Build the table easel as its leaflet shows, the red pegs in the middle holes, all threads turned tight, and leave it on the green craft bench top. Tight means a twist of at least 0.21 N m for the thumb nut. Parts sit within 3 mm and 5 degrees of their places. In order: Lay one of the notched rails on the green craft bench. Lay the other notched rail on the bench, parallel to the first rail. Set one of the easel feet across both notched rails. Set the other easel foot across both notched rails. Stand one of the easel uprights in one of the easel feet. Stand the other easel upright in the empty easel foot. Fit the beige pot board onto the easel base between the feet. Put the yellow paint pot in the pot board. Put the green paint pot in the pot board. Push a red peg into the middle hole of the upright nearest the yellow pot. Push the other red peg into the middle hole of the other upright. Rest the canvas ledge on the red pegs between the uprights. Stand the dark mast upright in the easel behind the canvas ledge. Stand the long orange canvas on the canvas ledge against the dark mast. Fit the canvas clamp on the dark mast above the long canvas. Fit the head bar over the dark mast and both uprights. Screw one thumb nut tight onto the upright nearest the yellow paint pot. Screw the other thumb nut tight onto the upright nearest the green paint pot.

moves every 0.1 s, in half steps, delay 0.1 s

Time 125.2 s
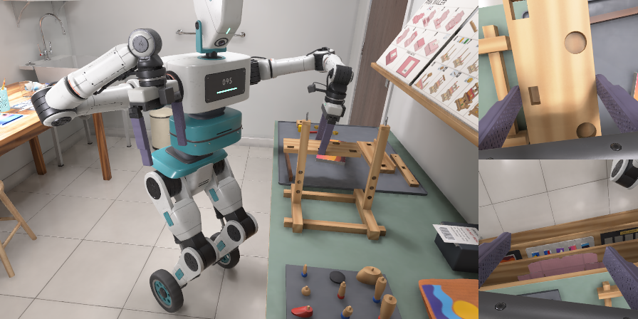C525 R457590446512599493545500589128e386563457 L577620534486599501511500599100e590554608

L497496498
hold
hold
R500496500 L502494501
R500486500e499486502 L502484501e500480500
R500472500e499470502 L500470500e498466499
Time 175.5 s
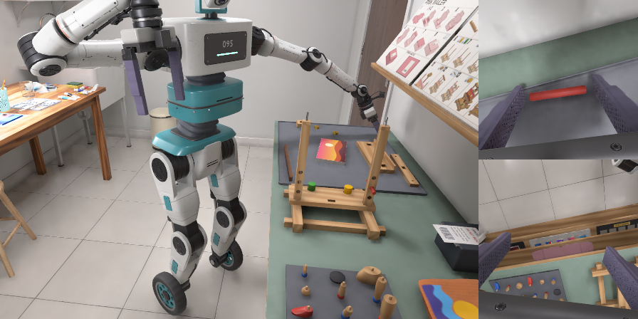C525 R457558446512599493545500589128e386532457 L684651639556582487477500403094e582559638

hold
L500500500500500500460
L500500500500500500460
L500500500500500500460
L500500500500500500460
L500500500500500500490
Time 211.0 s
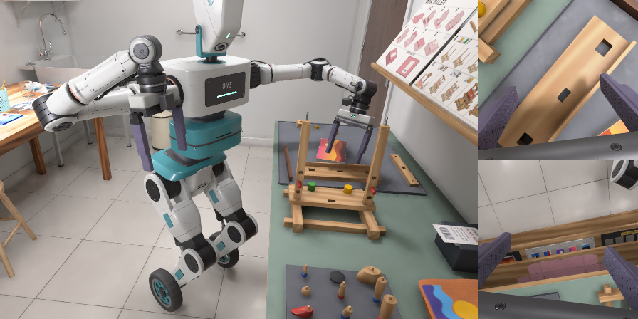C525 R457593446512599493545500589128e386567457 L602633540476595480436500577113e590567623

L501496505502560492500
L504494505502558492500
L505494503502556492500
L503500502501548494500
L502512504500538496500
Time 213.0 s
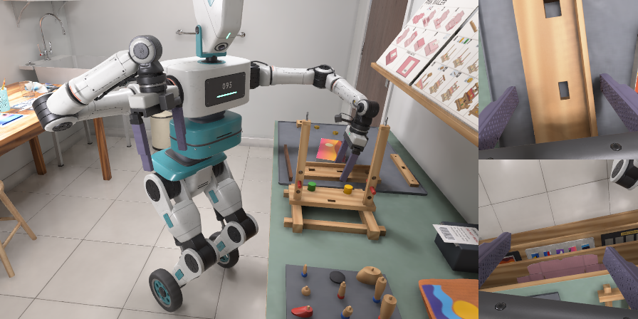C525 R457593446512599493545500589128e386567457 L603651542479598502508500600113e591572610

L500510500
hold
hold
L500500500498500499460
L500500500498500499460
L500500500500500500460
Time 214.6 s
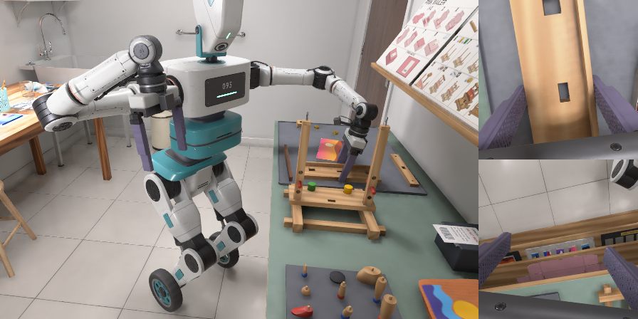C525 R457593446512599493545500589128e386567457 L603653542479598501508500600085e591573610

L500468500
L501452498
L498440499
L490426497500498500500
L480416495500496500500
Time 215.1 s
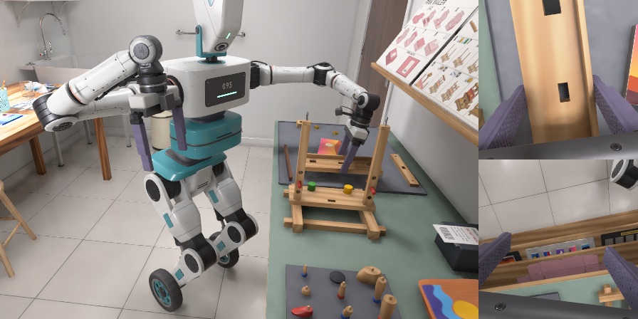C525 R457593446512599493545500589128e386567457 L602639541479598501507500600085e591568611

L466408491500492500500e496460507
L454400487502490501500e495456501
L450396486502490501500e493456500
L447396487499490502500e492456498
L447396487499488502500
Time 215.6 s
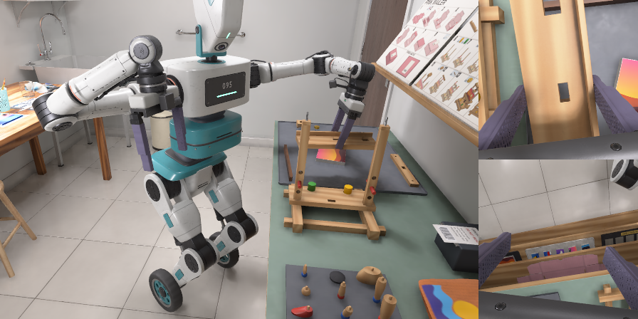C525 R457593446512599493545500589128e386567457 L592615539480598500499500600085e590559612

L448396485500488500500
L452406487502490501500
L457416490502492501500
L464430490500494500500
L472444492500494500500
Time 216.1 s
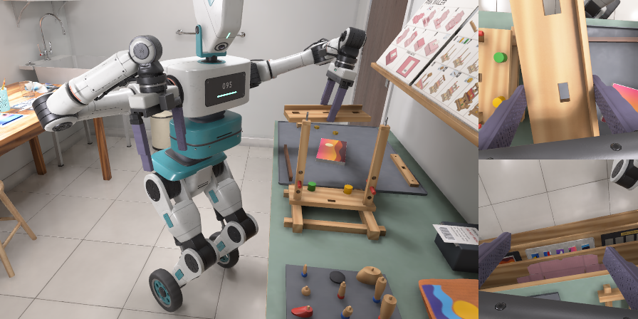C525 R457593446512599493545500589128e386567457 L578590536479598498489500599085e587547609

L480458495e490476494
L486470496499496502500e492480498
L493484496
L498494499
hold
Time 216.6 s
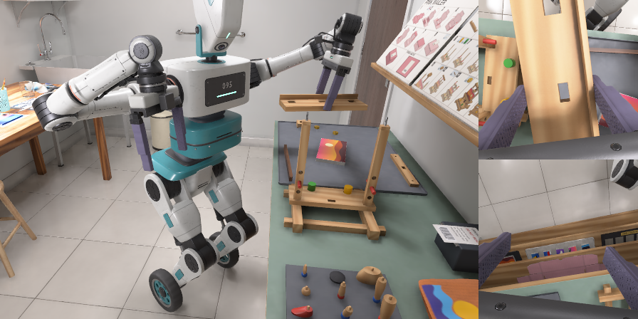C525 R457593446512599493545500589128e386567457 L574581534479598497485500599085e585542607

hold
L500498500
R500490500e500490500 L500490500e498490499
R500474500e500474500 L500474500e498474499
R500460500e501462498 L500456500e499462497
R500452500e503456499 L500448500e499456497
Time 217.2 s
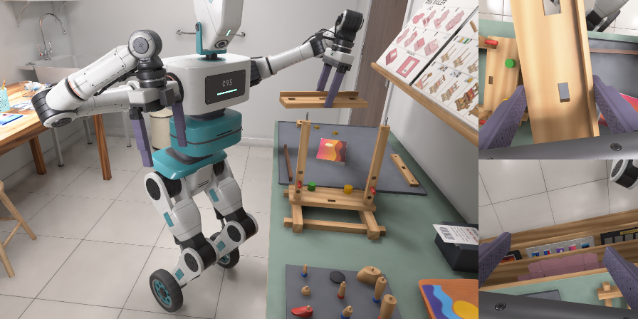C525 R457589446513599493545500589128e386564457 L574577534479598497485500599085e585539607

R498454499e501456498 L500452500e499456497
R500456500e500458500 L500456500e498456499
R499462502e500462500 L500460500e500460500
R500470500e496466502 L500468500e502464501
R498486499e496478502 L500484500e502476504
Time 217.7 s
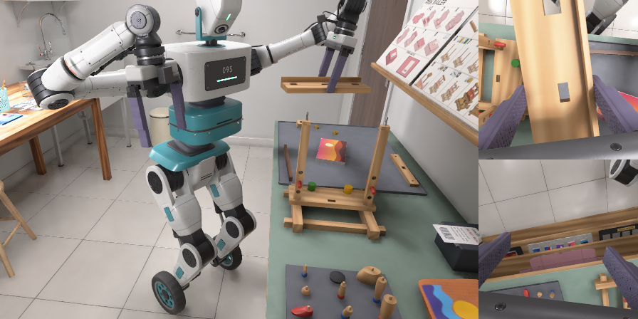C525 R457577446512599494545500589128e386552457 L574565534479598497485500599085e585528606

hold
L500498500
hold
hold
hold
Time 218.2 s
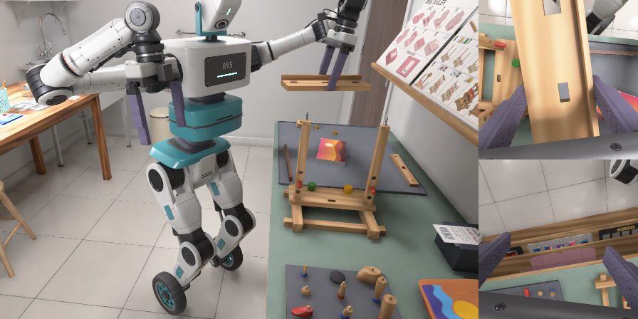C525 R457576445512599493545500589128e386550457 L574564534479598497485500599085e585525607

B500500492
B500500476
L498498499 B500500459
L497498498501502498500 B500500447
R497500501 B500500442
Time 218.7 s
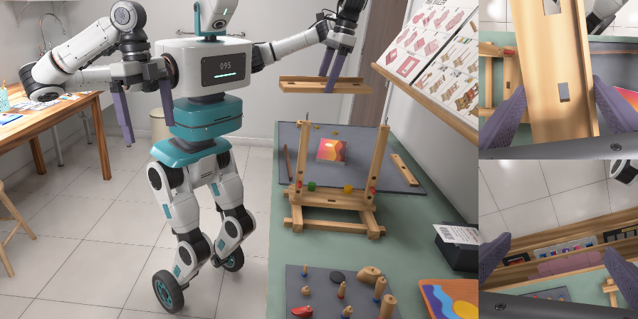C525 R443576447512599492555500584128e373550466 L569564522479598499497500600085e588525593

R497500501 B500500444
B500500453
B500500469
L502498501 B500500487
R504498499 L503498503
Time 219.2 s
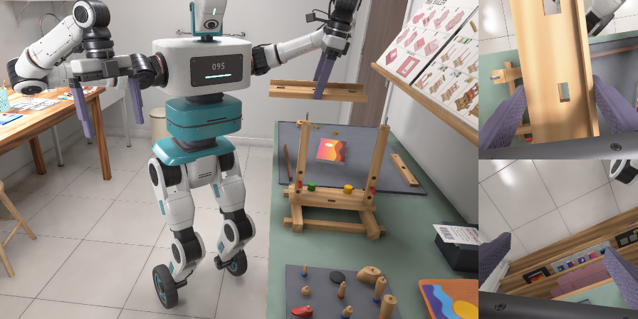C525 R424576452511599490567500575128e359550481 L561564507480598503512500599085e590524574

hold
hold
hold
L499498483
L499498466
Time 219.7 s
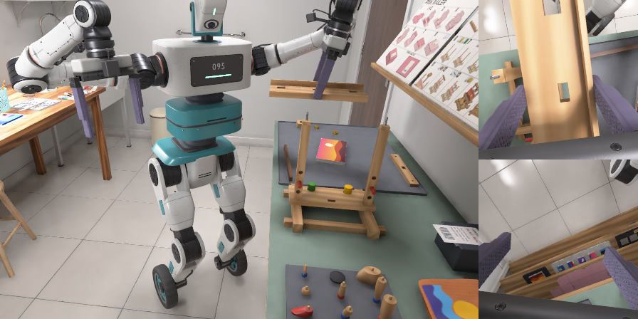C525 R425576451510599490567500575128e359549481 L561564507479598503512500599085e590525575

L500498463500498500500
L501498469
L501498484
hold
hold
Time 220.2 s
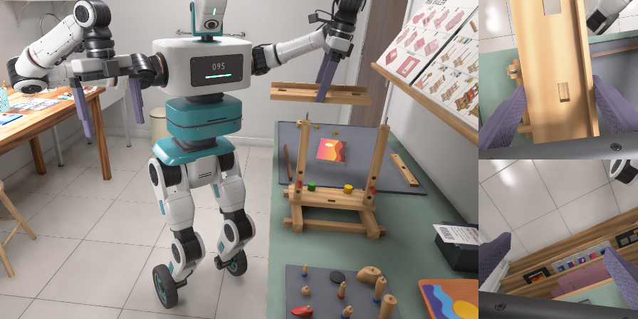C525 R425576451510599490567500575128e359549481 L561564500479598502511500599085e587524567

L500496500
hold
L501498498
L510500486
L523500469
L537502450
L547504439
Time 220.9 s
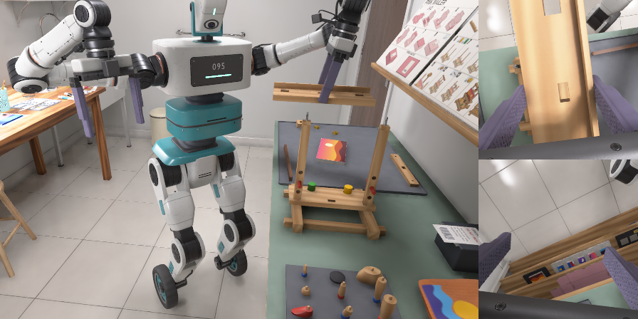C525 R425576451510599490567500575128e359549481 L564564496479598502511500599085e586524565

L550506433
L550508435
L539522451
L525536470
L512538487
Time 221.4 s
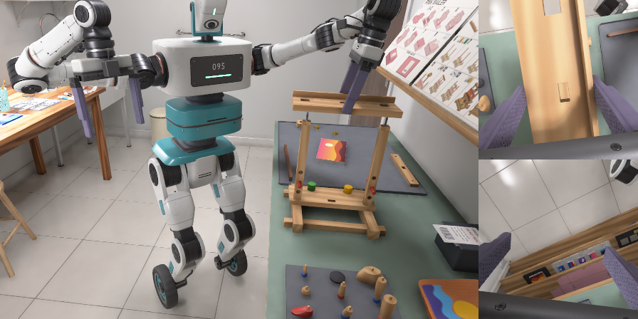C525 R425576451510599490567500575128e359549481 L576568480479598503511500599085e577526548

L503534497
L500526500
L500518500
L500512500
L500506500
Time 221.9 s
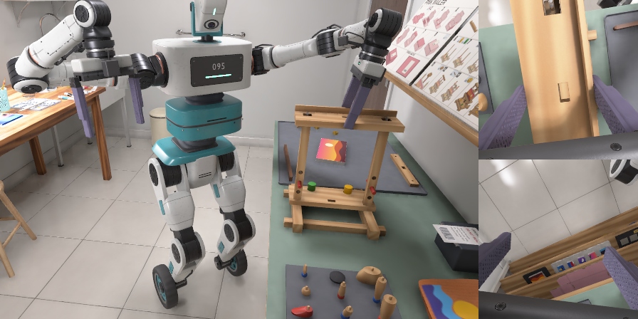C525 R425576451510599490567500575128e359549481 L578576478479598502511500599085e579531548

hold
hold
hold
hold
L499518502
L500542500e513516512
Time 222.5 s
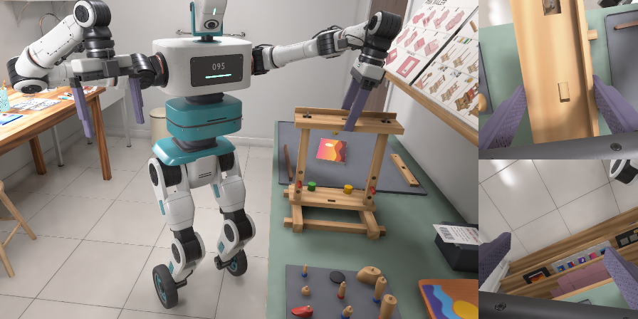C525 R425576451510599490567500575128e359549481 L578579478479598502511500599085e580532548

L500566500e517524513
L500582500e519536512
L500590500e519542514
L500590500e516542511
L500590500e511538505
